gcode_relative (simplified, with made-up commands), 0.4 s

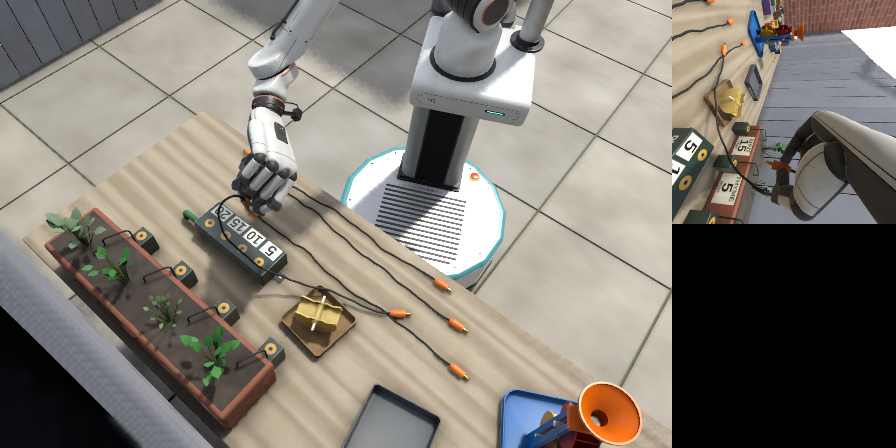R 668 -363 238, 69 -40 -60, 60 78 17, 0, tips 24 50 155, 26 78 157, 9 64 89, -14 61 79, -31 60 72. Base. Camera 1199 -40 1086, -53 -13 -83, -26 96 1

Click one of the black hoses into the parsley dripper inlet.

G91 G1 X44.8 Y-70.0 Z-25.2 A-4.2 B-0.8 C-0.2 S0.0
